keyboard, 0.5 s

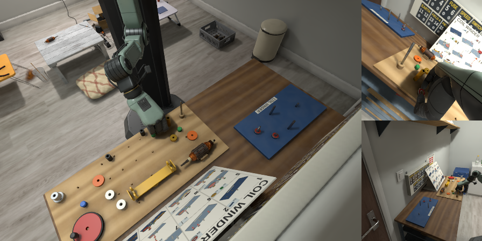R -127 662 404, 0 100 0, 66 0 -75, 7, tips 22 37 129, 24 75 131, 8 52 90, -13 48 80. Base. Camera 673, -4 84 54, 100 5 0

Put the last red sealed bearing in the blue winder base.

> d2 r26 x7 thumb 0 3 -2 index 1 -3 -2 middle 0 -1 -7 ring 0 0 -5
